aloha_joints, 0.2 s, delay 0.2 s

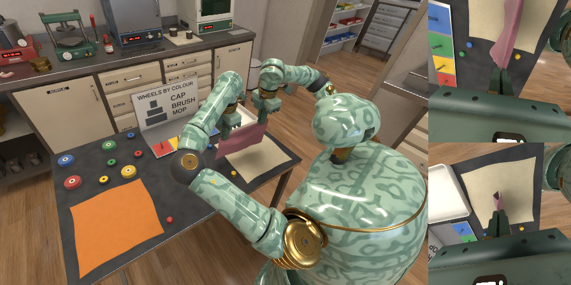R joints 131 30 -77 104 -118 137 -50, 479 -111 161, 0 0 -100, -98 21 0, 2. L joints 132 20 -81 89 162 -136 23, 520 66 162, 0 1 -100, -98 22 0, 3. Torso joints 136. Base. Camera 136 529 691, 50 -53 -68, -71 -70 2
[2.298, 0.346, -1.406, 1.558, 2.834, -2.375, 0.398, 0.02, 2.283, 0.521, -1.340, 1.807, -2.056, 2.397, -0.878, 0.02, 0.136, 0.000, 0.000, 0.000]

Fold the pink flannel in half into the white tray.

[2.299, 0.347, -1.407, 1.559, 2.834, -2.376, 0.397, 0.05, 2.284, 0.519, -1.342, 1.805, -2.056, 2.399, -0.880, 0.00, 0.136, -0.018, -0.096, -0.002]
